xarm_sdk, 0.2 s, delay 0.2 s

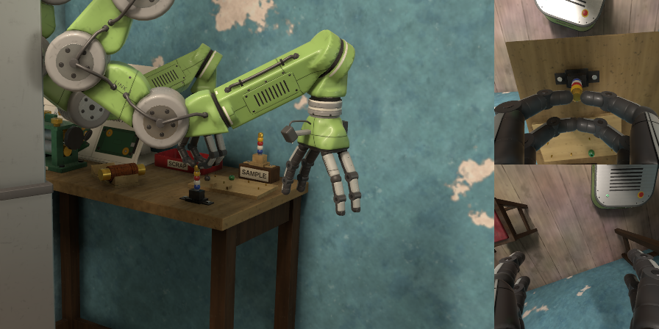R 347 -370 981, 0 0 -100, 0 100 0, 126, tips 18 -74 147, 18 74 147, -18 74 147, -18 -74 147. L 452 167 901, 0 -1 -100, -27 96 -1, 7, tips 18 11 130, 18 -12 130, -18 -5 131, -18 6 130. Base. Camera -628 -1428 1395, 59 77 -24, 80 -60 3
right.set_servo_cartesian([346.8, -370.2, 981.3, -180.0, 0.0, 180.0])
right.set_gripper_position(850)
right.move_thumb(18.4, -73.8, 146.7)
right.move_index(18.4, 73.7, 146.7)
right.move_middle(-18.4, 73.7, 146.7)
right.move_ring(-18.4, -73.7, 146.7)
left.set_servo_cartesian([452.0, 166.9, 900.5, -179.6, -0.3, -164.5])
left.set_gripper_position(50)
left.move_thumb(18.4, 11.4, 130.3)
left.move_index(18.4, -12.0, 130.4)
left.move_middle(-18.4, -4.9, 130.6)
left.move_ring(-18.4, 6.5, 130.5)
base.move(0.0, 0.0, 0.0)

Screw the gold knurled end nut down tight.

right.set_servo_cartesian([347.1, -370.2, 981.2, -180.0, 0.0, 180.0])
left.set_servo_cartesian([448.6, 151.0, 900.1, -179.4, -0.1, -219.6])
left.set_gripper_position(0)
left.move_thumb(18.4, 6.2, 127.8)
left.move_index(18.4, -3.4, 125.9)
left.move_middle(-18.4, 3.5, 125.2)
left.move_ring(-18.4, -1.9, 126.0)
base.move(0.1, -0.1, 0.0)
